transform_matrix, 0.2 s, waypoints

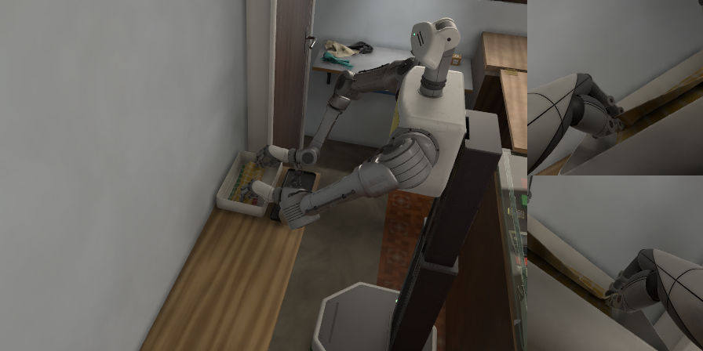R 640 -288 50, 67 0 -74, 74 7 67, 0, tips 17 43 135, 23 54 136, 8 52 136, -12 52 132. L 635 -84 50, 66 -6 -74, -75 0 -67, 0, tips 17 -44 135, 29 -52 135, 8 -52 135, -11 -51 132. Base. Camera 178 1222 1371, 21 -72 -66, -96 -29 1
right matrix: -0.052 0.741 0.670 0.640 0.997 0.073 -0.003 -0.288 -0.051 0.668 -0.743 0.050; gripper: 0.000; thumb: 0.017 0.043 0.135; index: 0.023 0.054 0.136; middle: 0.008 0.052 0.136; ring: -0.012 0.052 0.132
left matrix: -0.039 -0.746 0.665 0.635 -0.998 -0.002 -0.062 -0.084 0.047 -0.666 -0.744 0.050; gripper: 0.000; thumb: 0.017 -0.044 0.135; index: 0.029 -0.052 0.135; middle: 0.008 -0.052 0.135; ring: -0.011 -0.051 0.132
base: 0.000 0.000 0.000

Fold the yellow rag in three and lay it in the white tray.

right matrix: -0.052 0.741 0.670 0.640 0.997 0.073 -0.003 -0.288 -0.051 0.668 -0.742 0.050; thumb: 0.020 0.071 0.123; index: 0.021 0.036 0.128; middle: 0.006 0.043 0.131
left matrix: -0.039 -0.746 0.665 0.635 -0.998 -0.002 -0.060 -0.084 0.046 -0.666 -0.744 0.050; thumb: 0.021 -0.071 0.122; index: 0.021 -0.038 0.129; middle: 0.006 -0.044 0.131; ring: -0.011 -0.052 0.131
